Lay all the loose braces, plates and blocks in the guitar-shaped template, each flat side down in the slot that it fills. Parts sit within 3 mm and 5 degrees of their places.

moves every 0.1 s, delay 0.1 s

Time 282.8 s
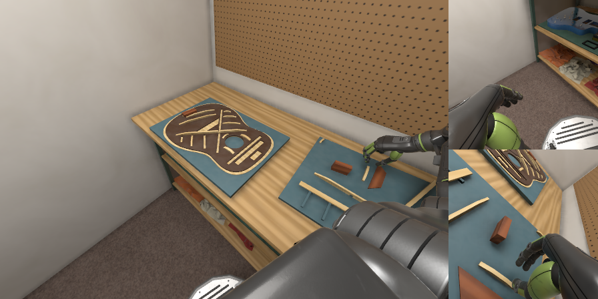C546 R642628353506599508425499566019t515530624i523563625m506564625r490540566l479539559e612588280 L435667229537592512559487420096t515512623i521394624m504394625r487393622l472396602e468600142 E471546

R497505497
R496510494500501500500
R497514493
R497516494499501499500
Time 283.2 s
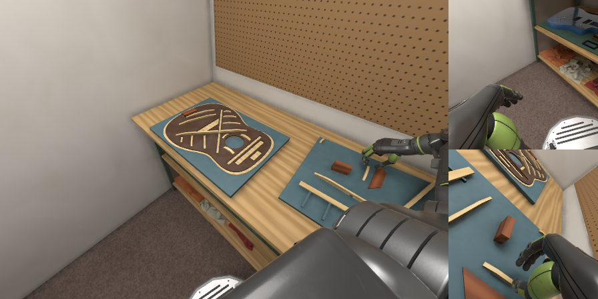C546 R641632351507599508425499567019t515530624i523563625m506564625r490540566l479539559e612591278 L435667229537592512559487420096t515512623i521394624m504394625r487393622l472396602e468600142 E471546

R498517497
R499516499500500500500
R499512500
R499509500
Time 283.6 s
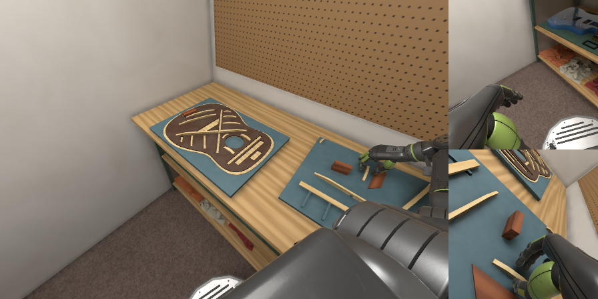C546 R641638350507599508426500567019t515530624i523563625m506564625r490540566l479539559e611593277 L435667229537592512559487420096t515512623i521394624m504394625r487393622l472396602e468600142 E471546

hold
hold
hold
R499501500t500505500i500496500m500495500
hold
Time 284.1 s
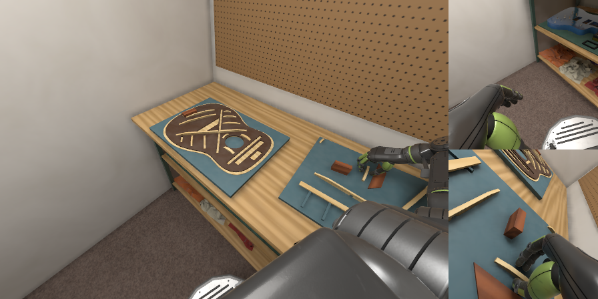C546 R641640350507599508426500567018t515530624i523563625m506564625r490540566l479539559e610593277 L435667229537592512559487420096t515512623i521394624m504394625r487393622l472396602e468600142 E471546

Rt500505500i500496500m500494500
R499501501t500505500i500495500m500494500
Rt500505500m500494500
Rt500503500i500495500m500494500
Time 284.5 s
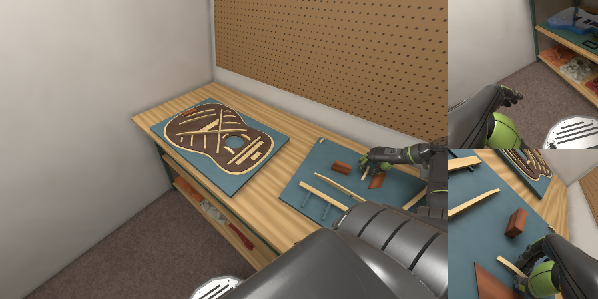C546 R641640351507599508426500567006t515536625i524557625m506556626r490540566l479539559e610594277 L435667229537592512559487420096t515512623i521394624m504394625r487393622l472396602e468600142 E471546

Rt500503499i500499500m500498499
Rt501508497i499498499m500497497r500500498l500500499
Rt501509496r500500497l501500497
Rt501510497i499496498m500495497
